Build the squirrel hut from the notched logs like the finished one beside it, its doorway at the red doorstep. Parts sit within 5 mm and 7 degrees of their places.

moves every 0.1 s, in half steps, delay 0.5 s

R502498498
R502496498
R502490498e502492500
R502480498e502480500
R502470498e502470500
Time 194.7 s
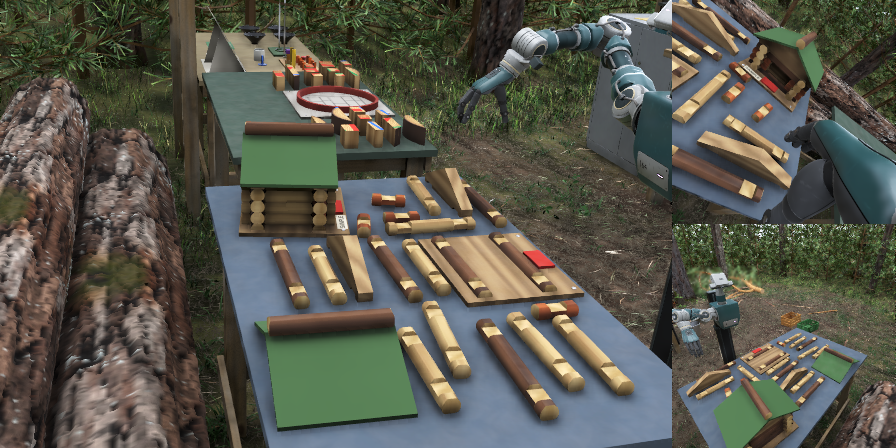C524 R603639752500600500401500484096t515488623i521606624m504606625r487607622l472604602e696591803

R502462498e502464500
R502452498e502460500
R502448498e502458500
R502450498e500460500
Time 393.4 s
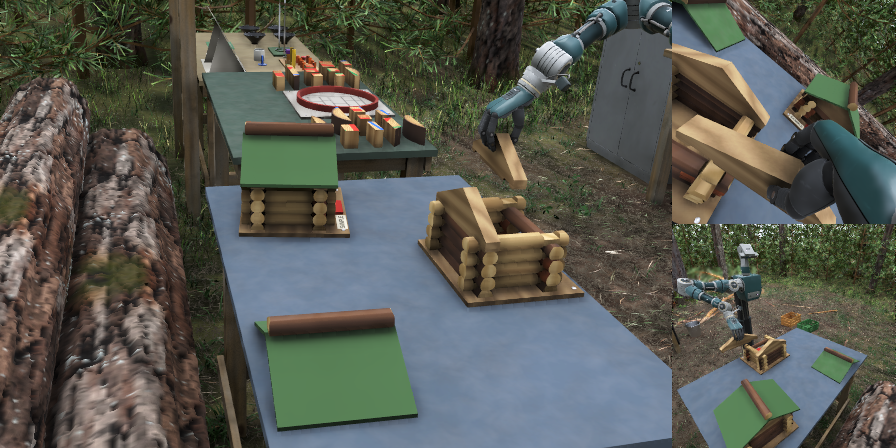C524 R602636684499600501402499478026t516525624i521566625m504566625r488565622l472564610e686559739

R524526418
R521532439
R513536462
R509530479
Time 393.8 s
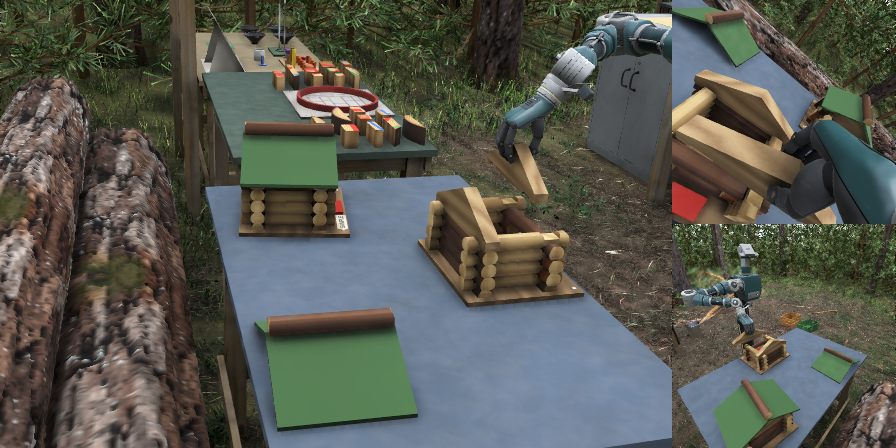C524 R608636662499600501403499478026t516525624i521566625m504566625r488565622l472564610e678577738

R505516491
hold
hold
hold
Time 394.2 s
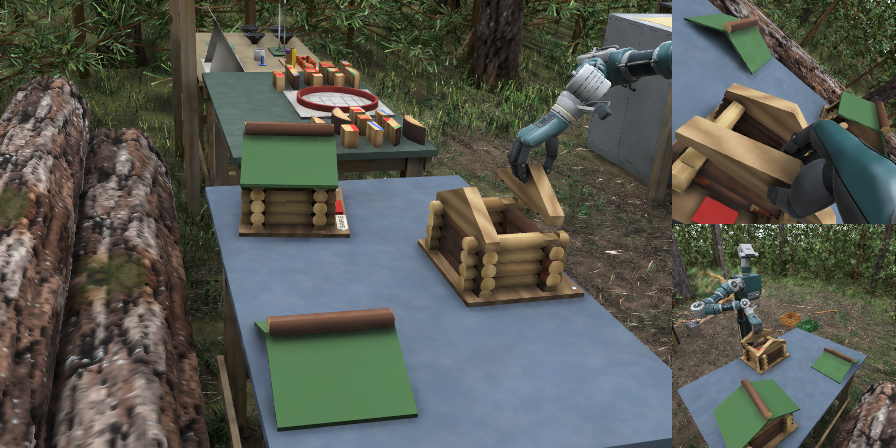C524 R612642646499600501403499478026t515525624i521566625m504566626r487565622l472564610e668598729

hold
hold
R502498500
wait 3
R502508498500494500500
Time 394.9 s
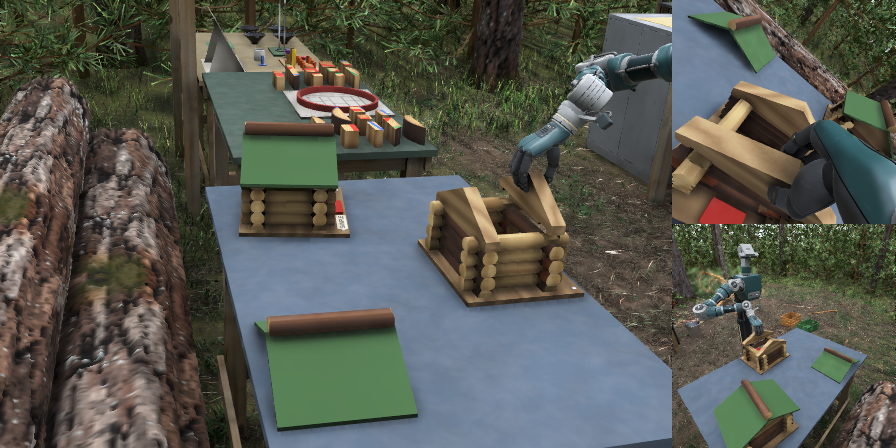C524 R612645645499600501403500478026t515525624i521566625m504566626r487565622l472564610e667602727

R501518496502488498500i500485496r501496498
R502522498e505492505
R502520498500496500500
R502516498m500492497r500497499
R502510498
R502506498
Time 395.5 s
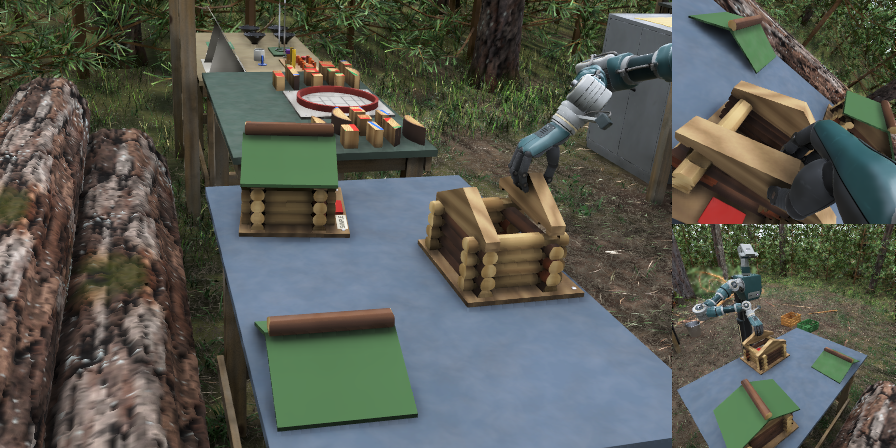C524 R612646645499600501403500476026t515525624i521566625m504566626r487565622l472564610e668602728

R504506498t498522493i500489497m500494498r500498499
R504502498t499508498i500496499m500498499r500499500l500499500
Rt500499500i500501500m500501500r500501500l500501500
R502498500t500499500l500502500
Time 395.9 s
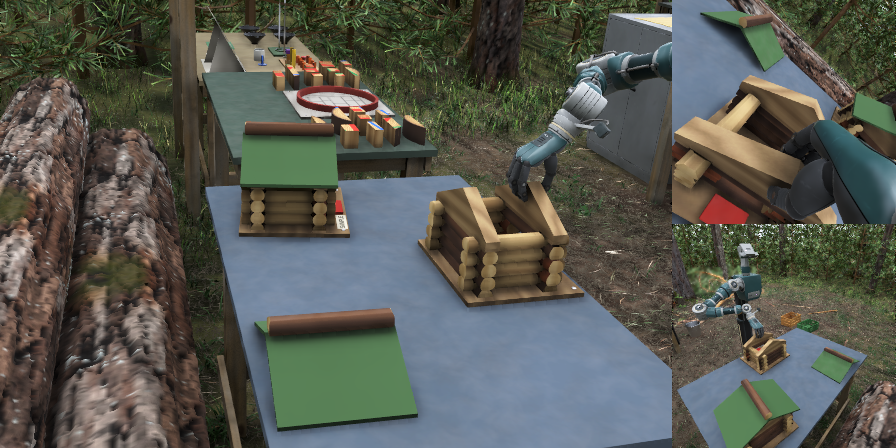C524 R612651645500600502404501472027t515525624i521566626m504566626r488566621l472565610e668602728

Rt500499500i500502500m500502500r500502500l500503500
Rt500499500i500502500m500503500r500503500l500503500
Rt500496500i500506500m500506500r500506500l500507500
Rt500492500i500510500m500510500r500511500l500513500
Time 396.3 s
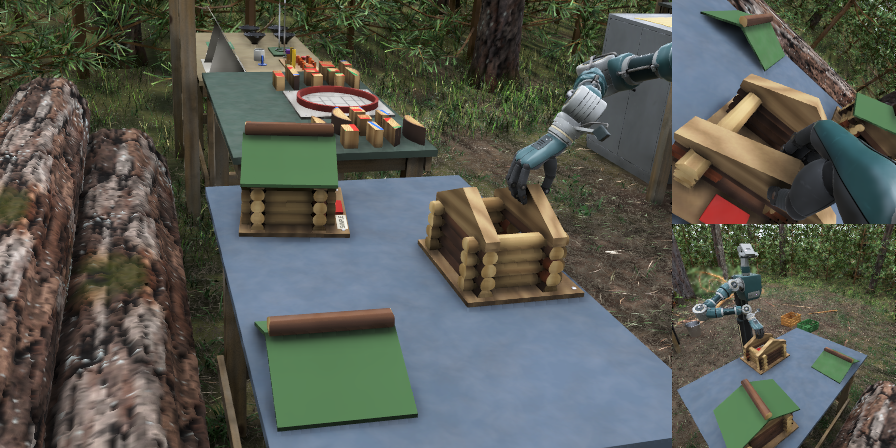C524 R612652645500600502404500472027t515524624i521566626m504566626r488566621l472565610e668603728

Rl500512499
Rt500496500
hold
Rt500501500i500499500m500499500r500499500l500499500
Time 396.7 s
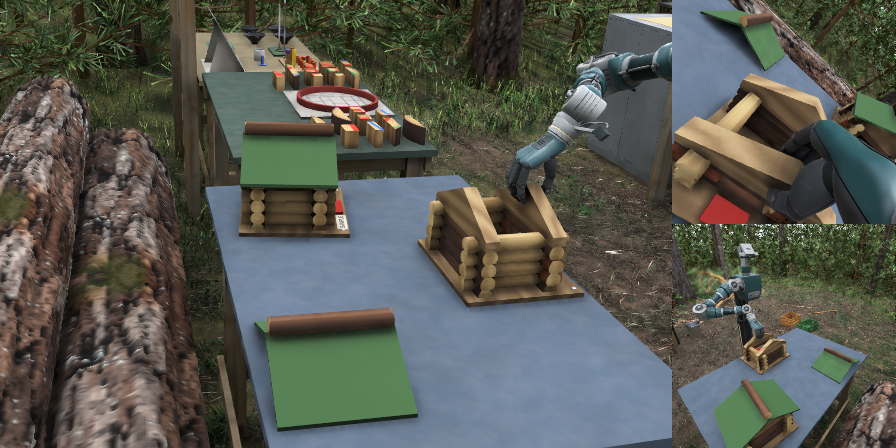C524 R612652645500600502404501472032t515522625i521569626m504569626r487568621l472568610e668602728

R504484498t500500499i500500499m500501500r500501500l500500501
R504464498t500500499
R502446498t500499500m500501499r500501500l500501500
R502436498i500501500
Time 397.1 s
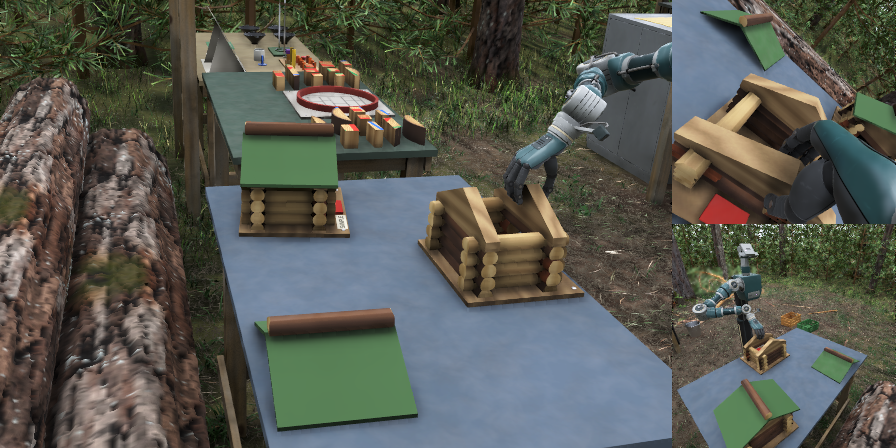C524 R612652645500600502404501472049t515515625i521578626m504578626r487579621l473580609e668602728

R502438498
R502446498
R502466498
hold
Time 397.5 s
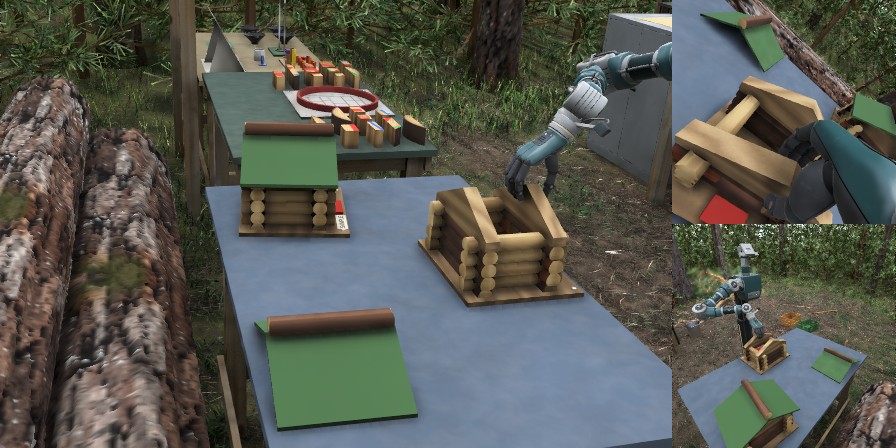C524 R612649645500600502404501472049t515515624i521578625m504579626r487579621l472581610e668601728

R504498498
hold
hold
B503498504
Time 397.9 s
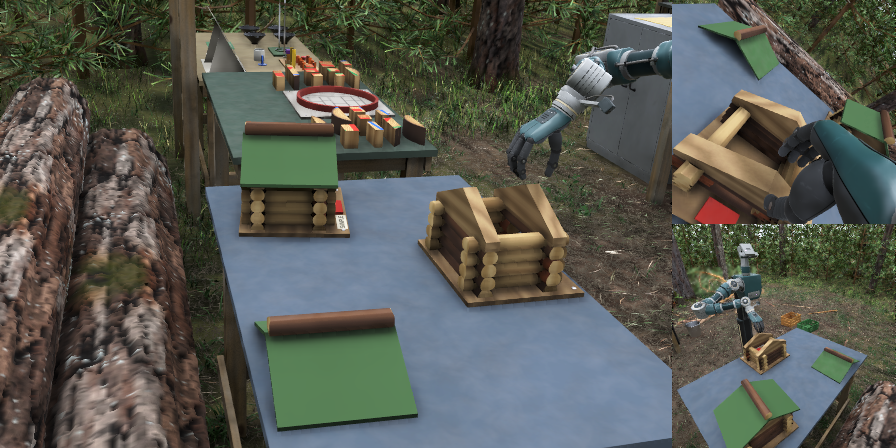C524 R612636645500600501404501472050t515514624i521579625m504579625r487579621l473581609e666598728

B511495515
B522490529
B533485543
B541481554
B547479563
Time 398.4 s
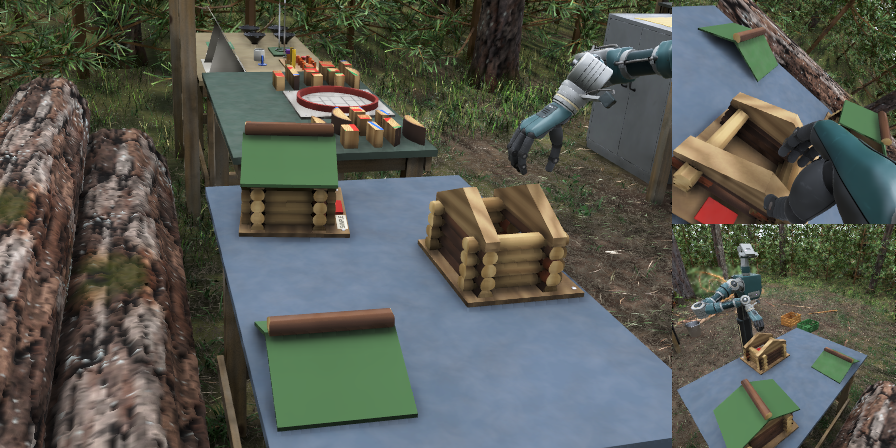C524 R612635645500600501404501472050t515514624i521579625m504579625r487579621l473581609e665598728

B552478569
B554477571
B554477571
B551478568
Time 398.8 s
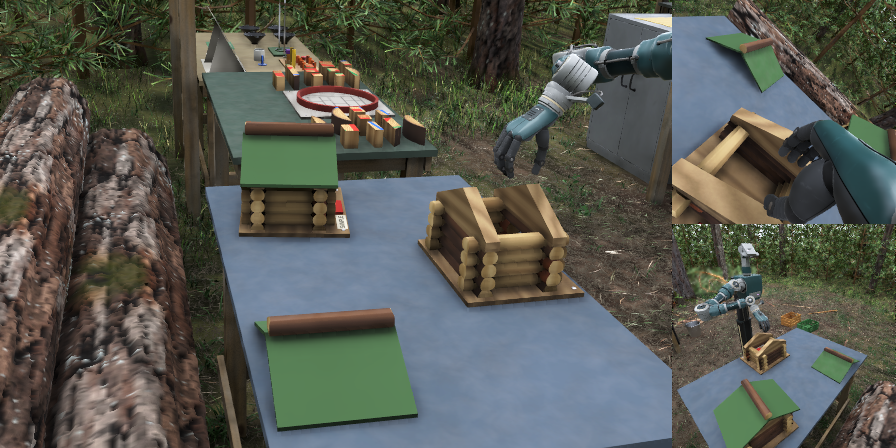C524 R600634636500600501407500463050t515514624i521579625m504579625r487579621l473581609e649597725

B547480563
B541482555
B533485544
B523489531
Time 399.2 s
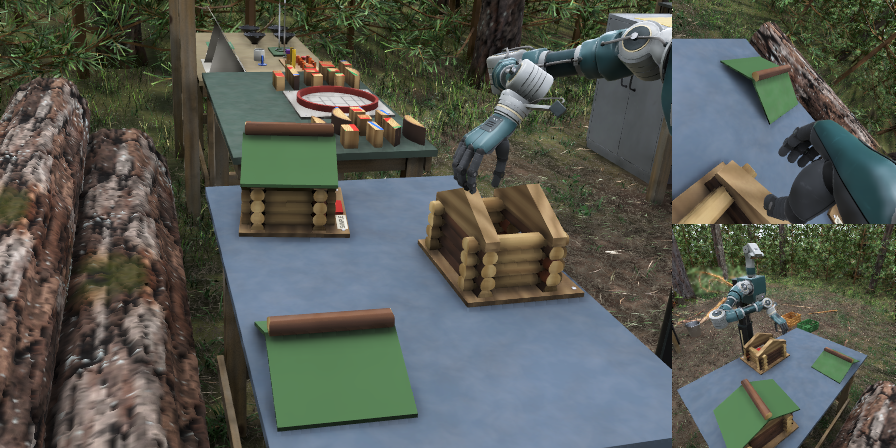C524 R575635612500600501416501445050t515514624i521579625m504579625r487579621l473581609e607598709

B512494517
hold
hold
hold
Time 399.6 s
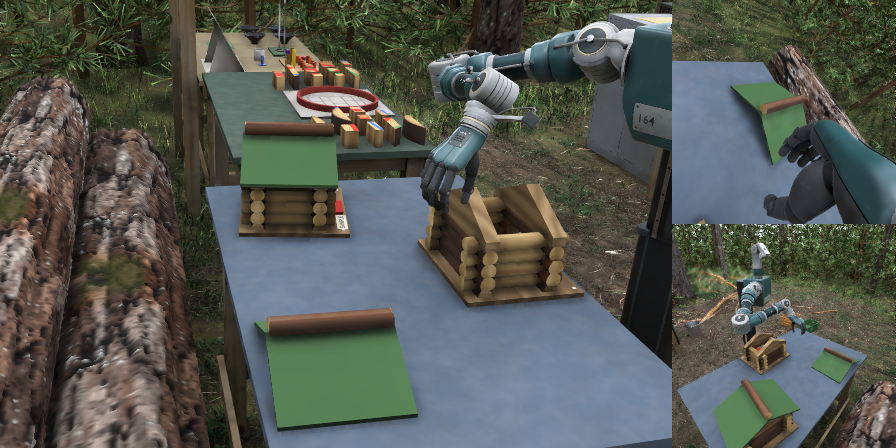C524 R558635587500600501428501431050t515514624i521579625m504579625r487579621l473581609e571598688

hold
hold
hold
hold
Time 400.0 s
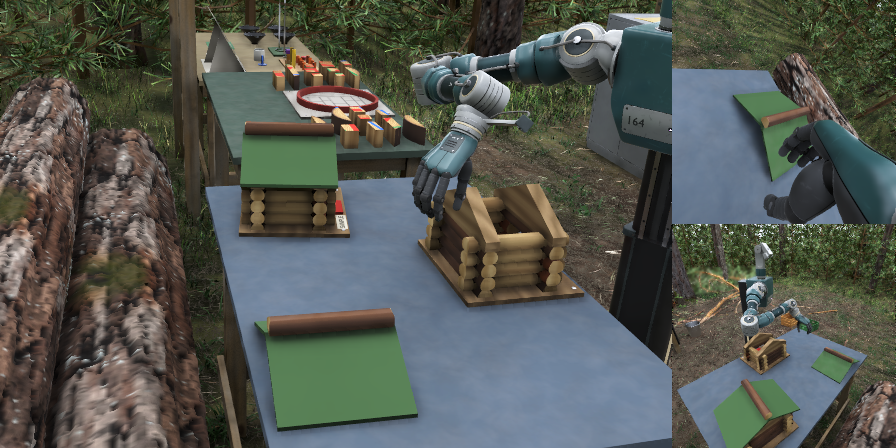C524 R555635581499600501431501428050t515514624i521579625m504579625r487579621l473581609e560597679

hold
R491492489500492500500
R475488475500484500500
R457492461500476500500
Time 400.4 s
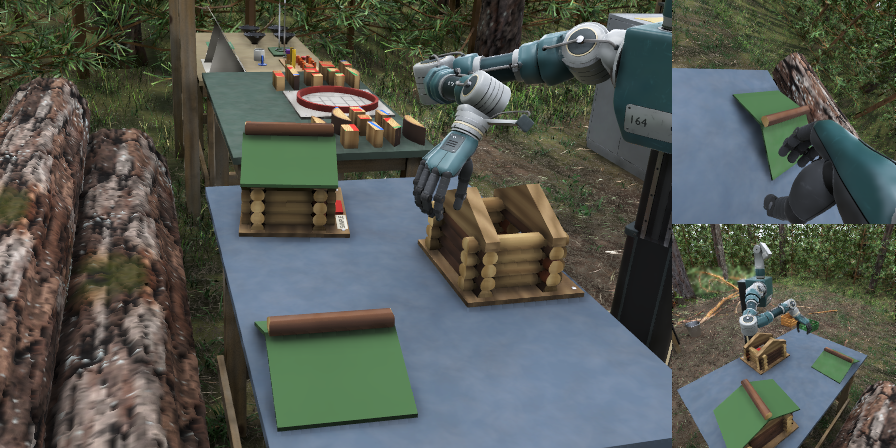C524 R555635581500600501431501428050t515514624i521579625m504579625r487579621l473581609e560598680

R446498454500470500500
R439504449498466500500
R436508443498464500500
R436514441498462502500
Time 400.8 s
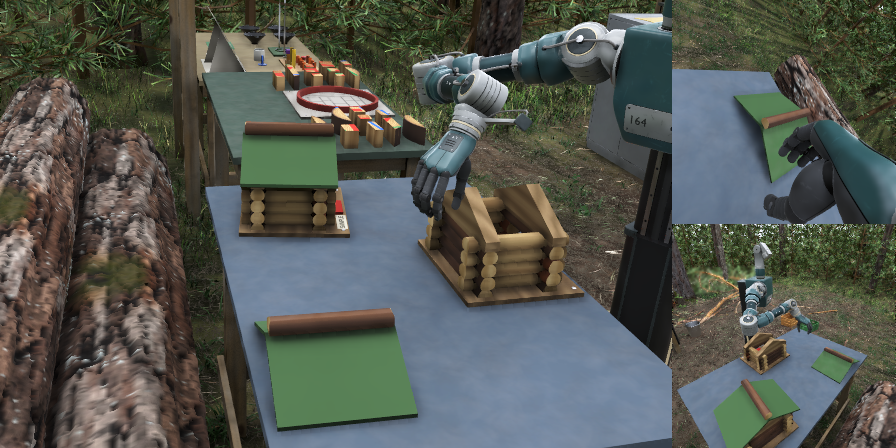C524 R553634579499600501433501425050t515514624i521579625m504579625r487579621l473581609e560598679

R434516442498462502500
R434520444498462502500
R434524444500462500500
R434530444500462500500
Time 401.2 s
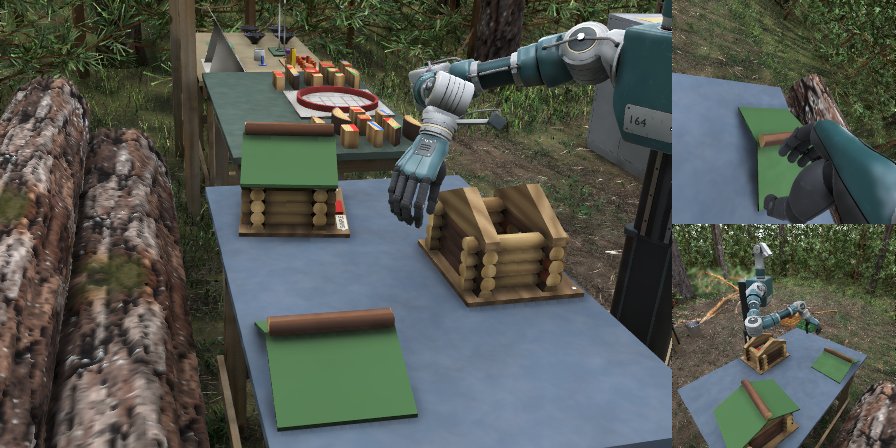C524 R541634569500600501452501412050t515514624i521579625m504579625r487579621l473581609e557600673

R434536444498462502500
R435544446498462502500
R437552447498464502500
R448560456500472502500
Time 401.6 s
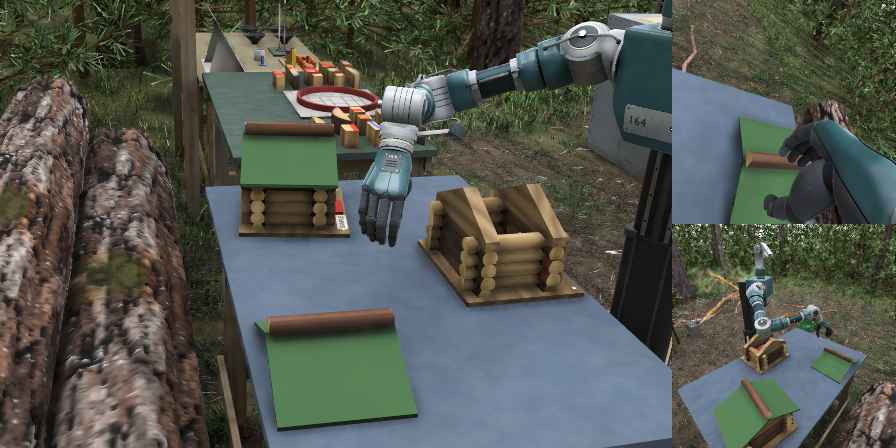C524 R527638557500600501478501403050t515514624i521579625m504579625r487579621l473581609e554604660

R462562469500478502500
R478556485500486502500
R491548493
R500528500500498502500
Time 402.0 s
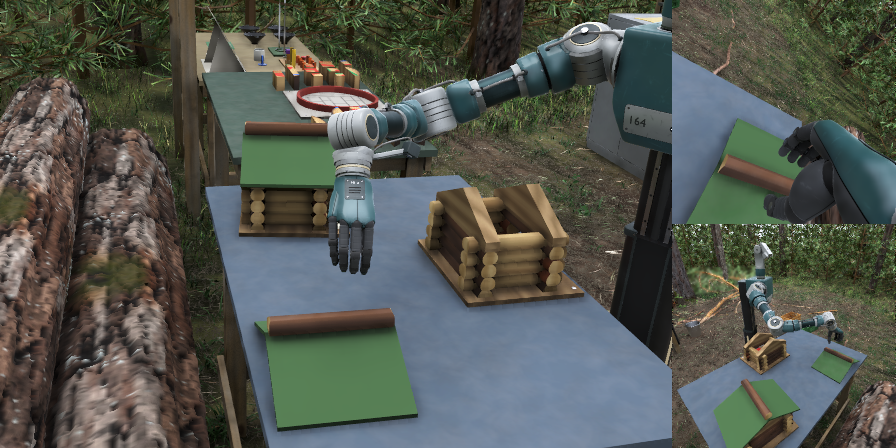C524 R512647545501600500505500400050t515514624i521579625m504579625r487579621l473581609e552607640

R502508502
hold
hold
hold
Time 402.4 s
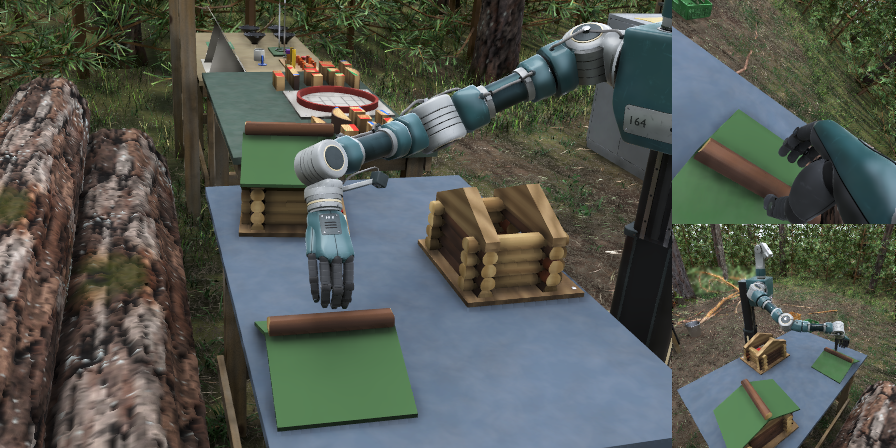C524 R505659539501600500520500402050t515514624i521579625m504579625r487579621l473581609e554606621

hold
hold
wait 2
R504514501
R504530501498502500500
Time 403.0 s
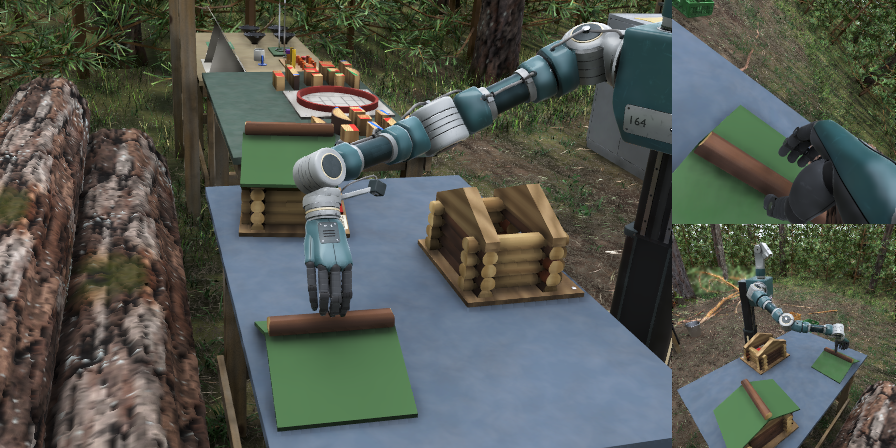C524 R505662539500600500520500402050t515514624i521579625m504579625r487579621l473581609e555607618

R504538501
R502532502
R502524500500500502500
R504518500t500503500i500497500m500498500r500497500l500497500
R506510501t500509500i500492500m500492500r500492500l500491500
R504506501t500512500i500488500m500488500r500488500l500488500
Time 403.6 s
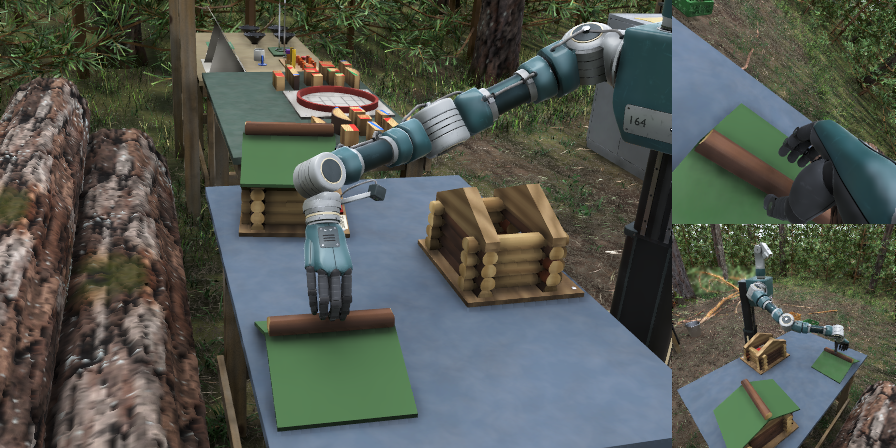C524 R505665539500600500520500402050t515514624i521579625m504579625r487579621l473581609e556608618

Rt500512500i500488500m500488500r500488500l500488500
Rt500511500i500489500m500489500r500489500l500490500
Rt501506498i500498499m500500499r500499500l500497500
Rt502523493i499492497m500497498r500496499
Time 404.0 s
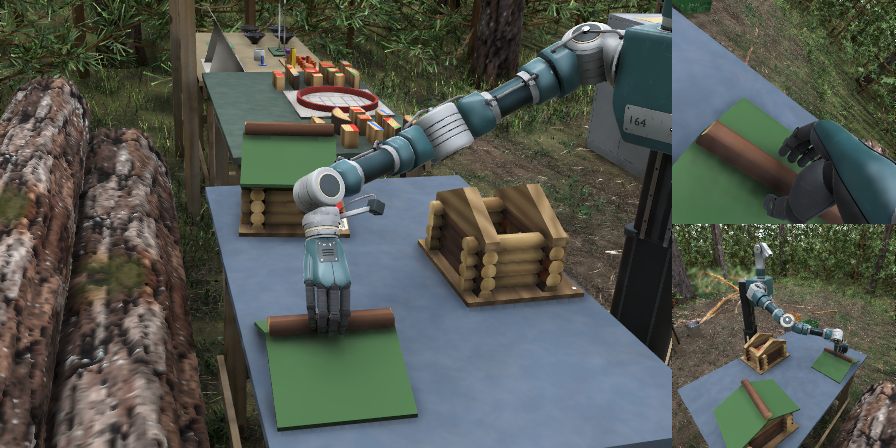C524 R504671539500600499519499402049t515515624i521578625m504579625r487579621l473581609e557609615

Rt504537484i499485494m501494496r501494498
Rt504539483i499482493m501491496r501494498
Rt504539483i499479493m501488496r501493498l500499500
Rl500498500
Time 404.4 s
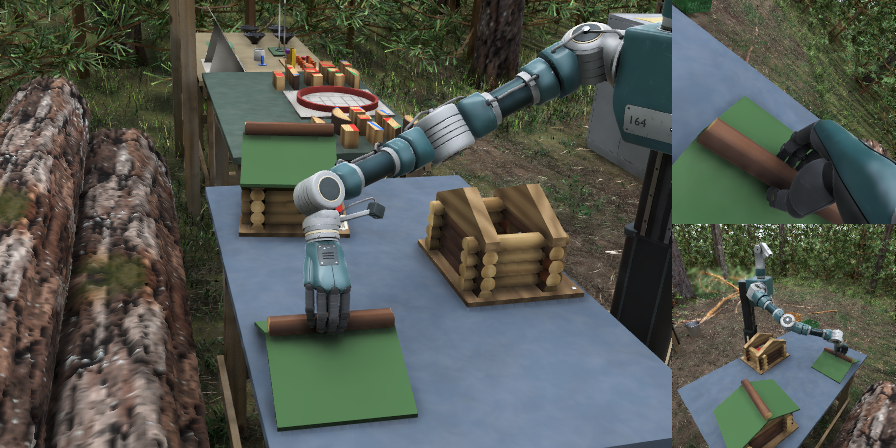C524 R505672539500600499519499402030t515523625i521567626m504567626r487568622l473567609e557609615

Ri499478493
hold
R506494501
hold
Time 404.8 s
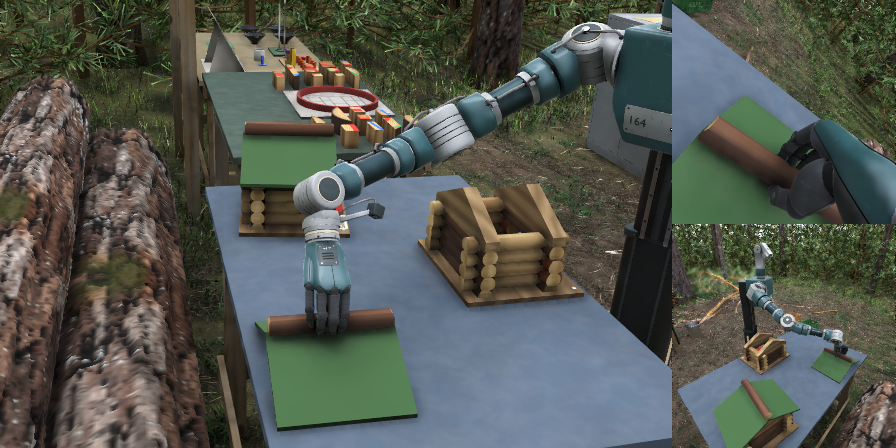C524 R504673539500600500520500402027t515526624i521568625m504568625r487569622l473567609e557610615

hold
hold
R506472503
R507448505
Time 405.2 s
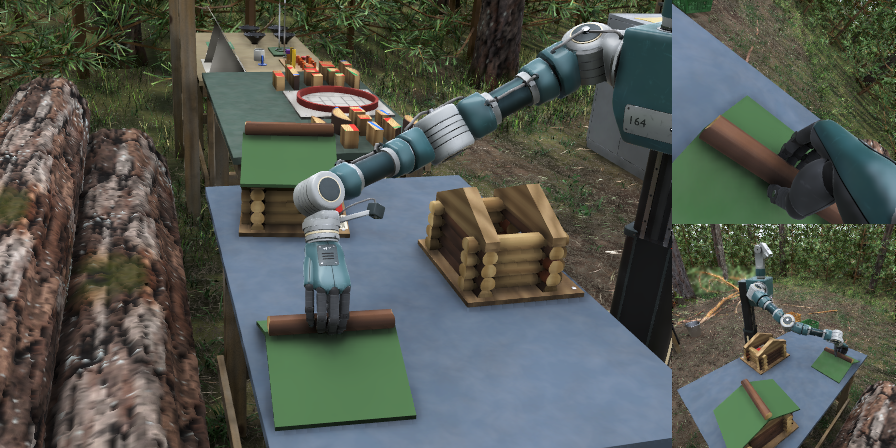C524 R504672539500600499520499402027t516526624i521568625m504568625r488568622l473565609e557610615

R511422511
R518408518e480480547
R528400527e479478559
R535402536t501537484e482480563
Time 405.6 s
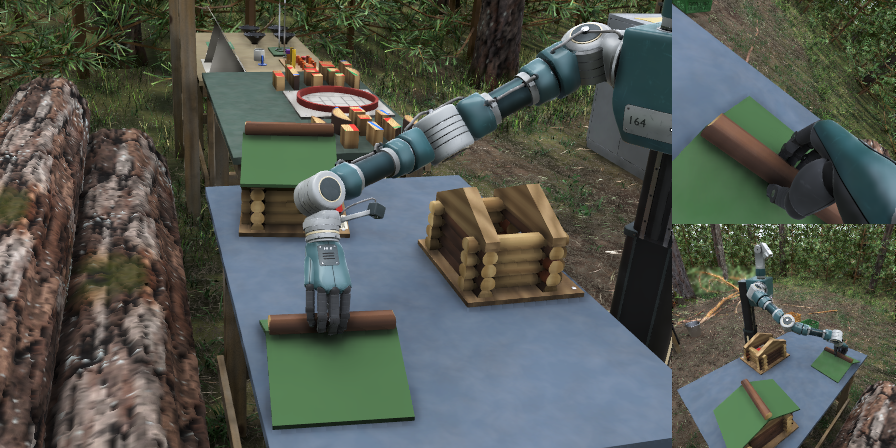C524 R505672539500600499519499402027t516526624i521568625m504568625r488568622l473565609e557610616

R544408545500498500500e486482568
R549412550e491482570
R554420558e495482573
R558428561e500480577
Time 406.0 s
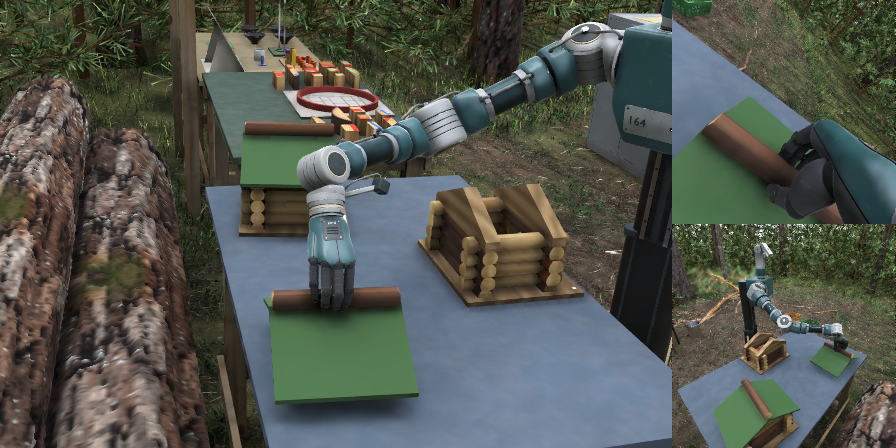C524 R506659541499600499519500402027t517526624i521568625m504568625r488568622l473565609e554608624

R561434565
R563440569500498498500
R566446572
R566452574t500537484m500488496
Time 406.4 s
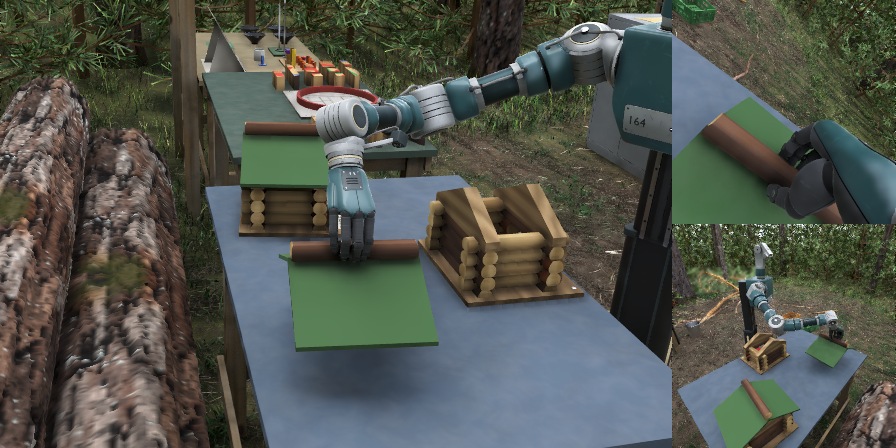C524 R514640550499600499520500402027t517526624i521568625m504568625r488568622l473565609e551604640

R568458574
R570462576502498500500
R570466578
R570472578500498498500
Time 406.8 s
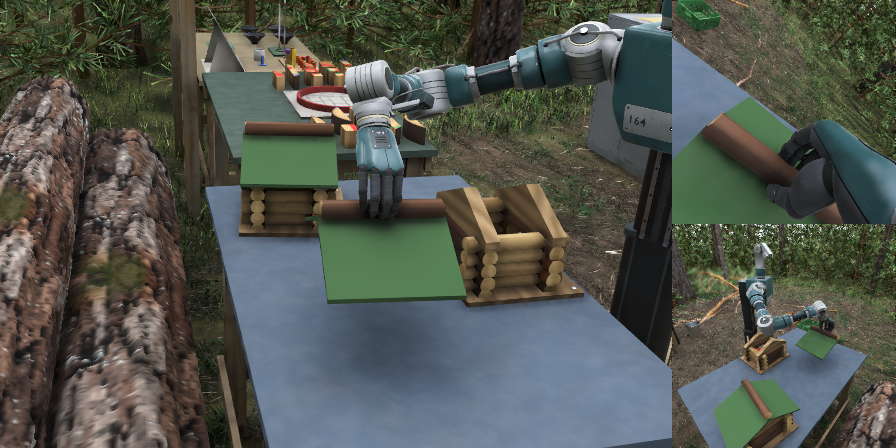C524 R526626564499600499520500402027t517526624i521568625m504568625r488568622l473565609e552600658

R570478578
R570484576e570360592
R563492569e578360573
R552500558t499537484r501493498e575384551
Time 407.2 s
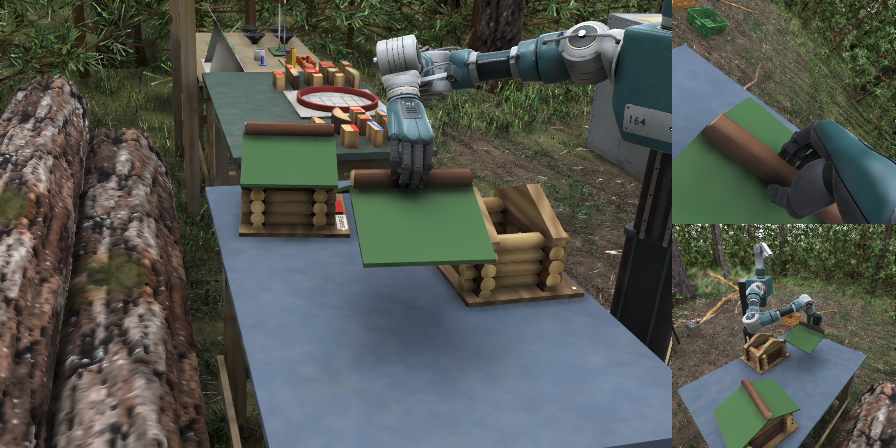C524 R540618580499600500521500402027t516526624i520568625m504568625r487568622l473565609e557592677

R538512544
R528518529
R514512514
hold
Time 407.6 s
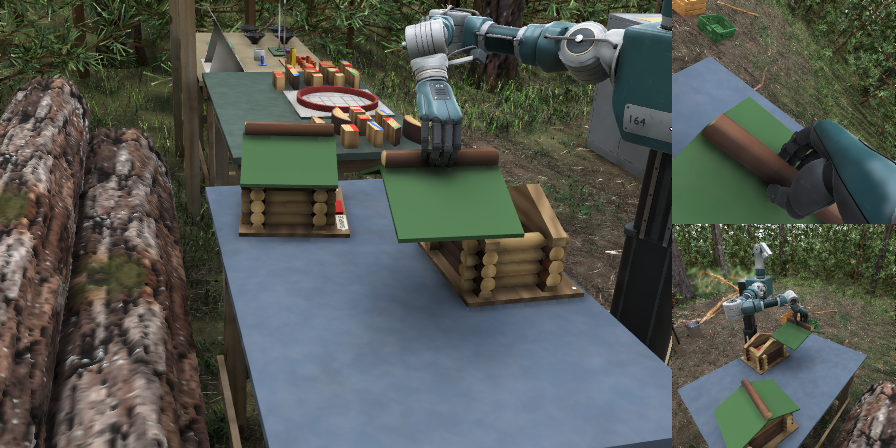C524 R554614596499600500523500403027t516526624i520568625m504568625r487568622l473565609e568569697

hold
hold
hold
hold
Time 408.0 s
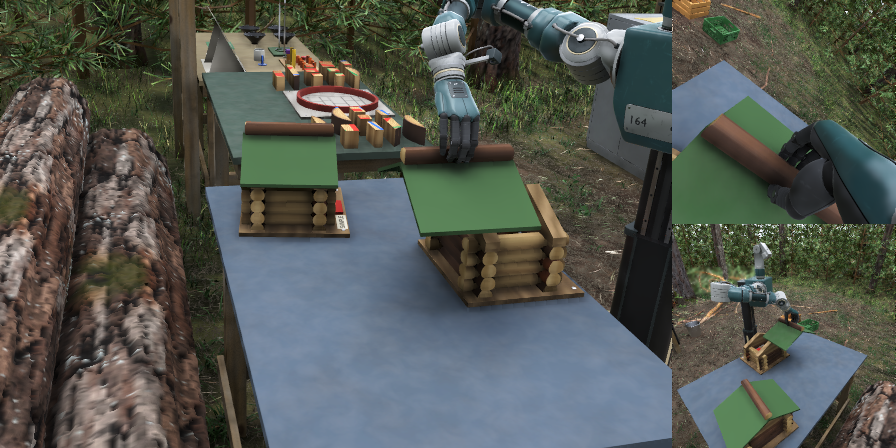C524 R563616606499600500522500403027t515526624i520568625m504568625r488568622l473565609e580551704

R504500498
hold
hold
hold
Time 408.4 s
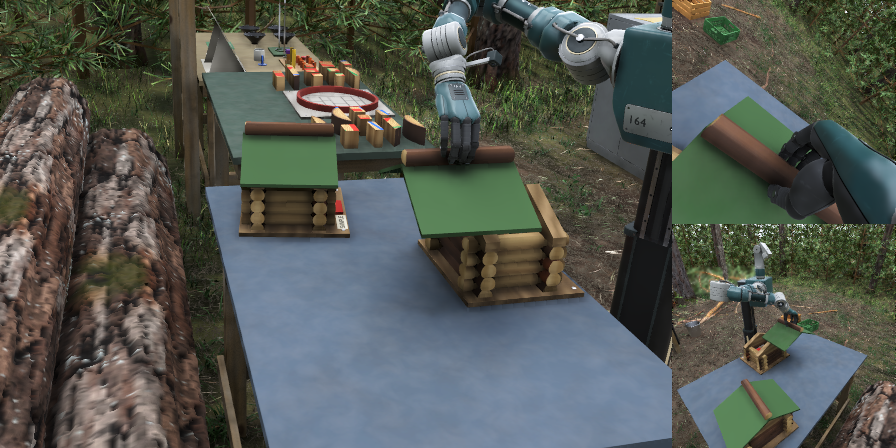C524 R563617607499600500522500403027t515526624i520568625m504568625r488568622l473565609e581551705

B497500500
B488499500
B476498500
B463497500
B453497500
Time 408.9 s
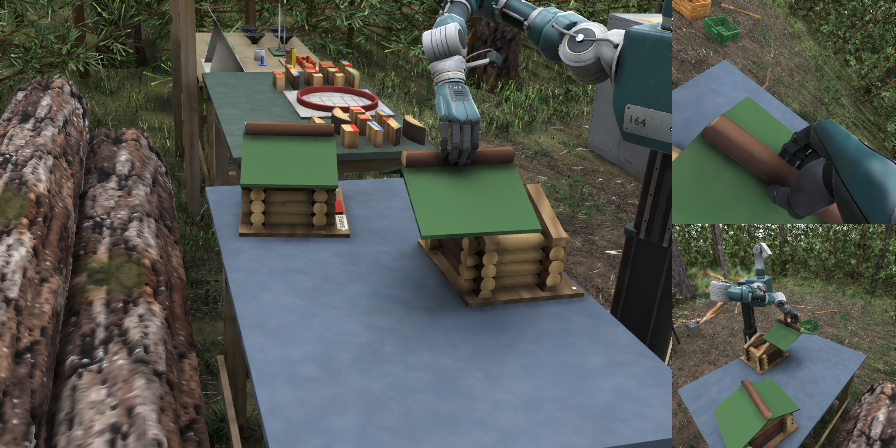C524 R563617606499600500522500403027t515526624i520568625m504568625r488568622l473565609e581551704

B447497501
R502498500 B444496501
B445496501
B449496501
